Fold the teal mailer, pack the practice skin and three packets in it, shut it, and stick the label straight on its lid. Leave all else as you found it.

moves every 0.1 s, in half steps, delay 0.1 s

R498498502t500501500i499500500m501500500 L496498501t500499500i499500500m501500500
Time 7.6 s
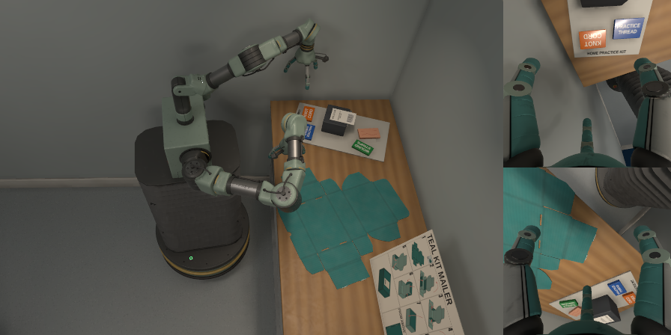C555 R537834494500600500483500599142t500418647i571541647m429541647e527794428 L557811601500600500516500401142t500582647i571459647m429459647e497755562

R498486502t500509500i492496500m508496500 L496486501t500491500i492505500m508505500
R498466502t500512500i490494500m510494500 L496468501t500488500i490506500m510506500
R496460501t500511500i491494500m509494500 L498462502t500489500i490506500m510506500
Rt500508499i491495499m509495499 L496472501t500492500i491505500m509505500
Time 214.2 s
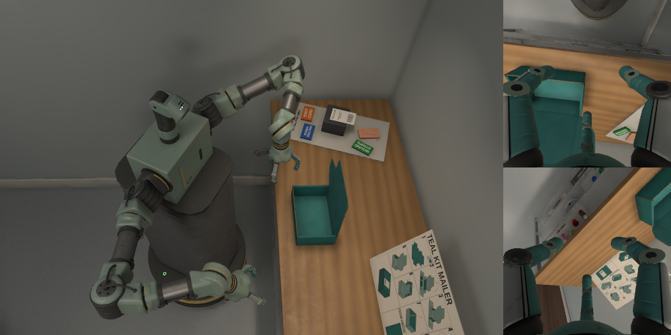C555 R498818354544588515584453528081t500451646i542524647m458524647e402766334 L529826481505600494443508582106t500561647i553470647m447470647e535761554

L608544610504534499500
L606542612504534499500
L586532625504534499500
L565518640504534499500
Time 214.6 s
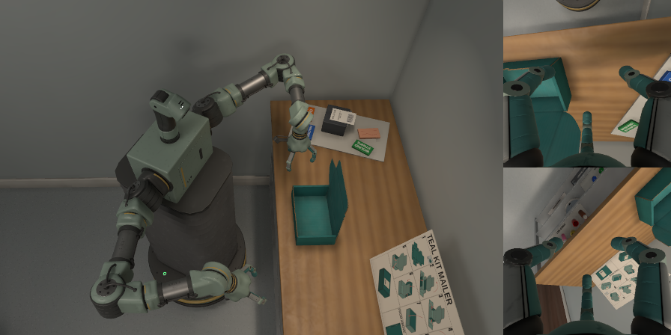C555 R498818354544588515584453528081t500451646i542524647m458524647e402766334 L547834499503600495460506591106t500561647i553470647m447470647e529774571

L543508653502532498500
L532502659502532498500
L525500660502532498500
L525498660504532501500
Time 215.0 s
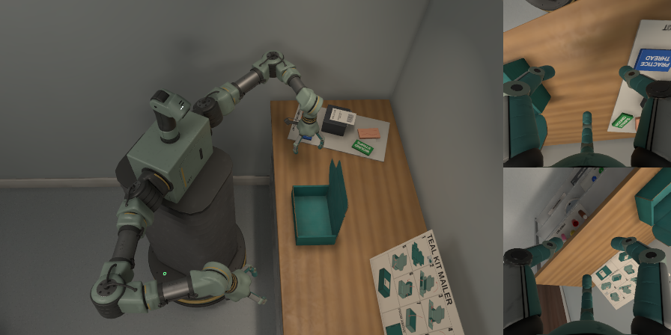C555 R498818355544588515584453528081t500451646i542524647m458524647e402766334 L557837523502600496478505597106t500561647i553470647m447470647e518781585

L526498658504532501500
L526498658504532501500
L525498660504532499500
L525498660504532499500
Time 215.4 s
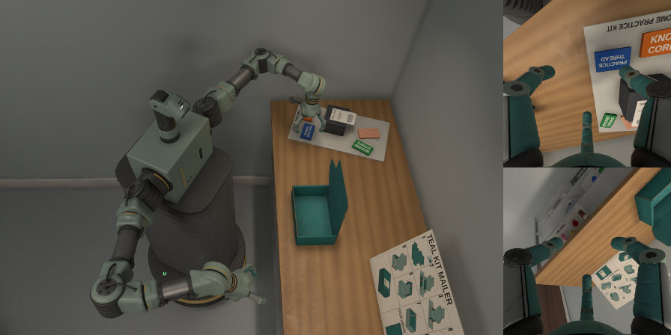C555 R498818355544588515584453528081t500451646i542524647m458524647e402766334 L562837550501600497496503600106t500561647i553470647m447470647e506785595

L525498662504534499500
L524500658504532501500
L523510647504530501500
L520520631504526501500
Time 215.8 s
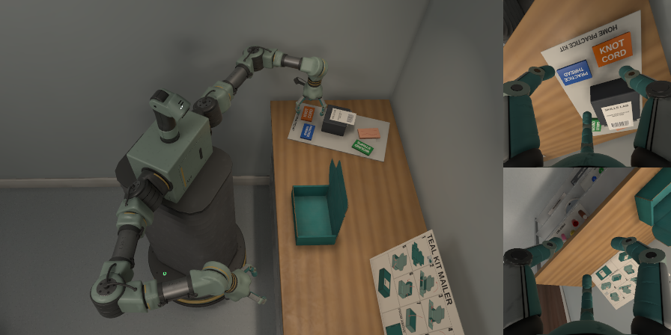C555 R498818355544588515584453528081t500451646i542524647m458524647e402766334 L566837577500600498515502599106t500561647i553470647m447470647e499786600

L513518587504518499500
L505508545
hold
hold
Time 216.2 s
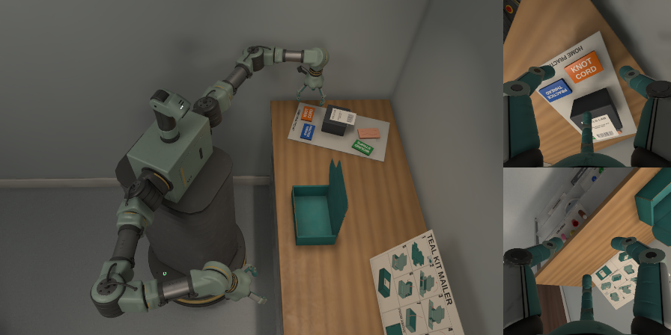C555 R498818355544588515584453528081t500451646i542524647m458524647e402766334 L569840595500600499527501596106t500561647i553470647m447470647e499786600

hold
hold
R498498500
L498498498
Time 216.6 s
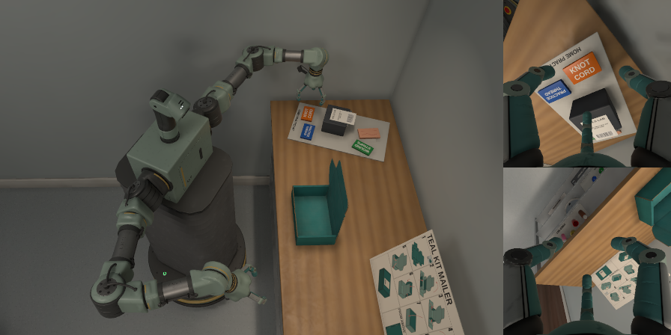C555 R498818355544588515584453528081t500451646i542524647m458524647e402766334 L569840595500600500527500596106t500561647i553470647m447470647e499786600

L501498496
hold
hold
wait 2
L498534500t500492500i496502500m504502500
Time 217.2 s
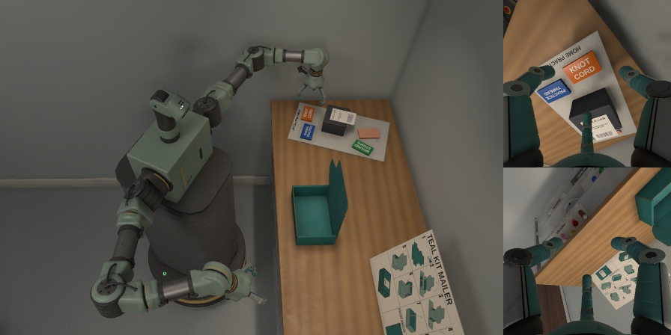C555 R498818355544588515584453528081t500451646i542524647m458524647e402766334 L570840595500600500527500596106t500561647i553470647m447470647e499786600

L496572497
L496602497t500494500i496502500m504502500
L496606497t500499500i496503500m504502500
L498584500t500501500i496503500m504502500
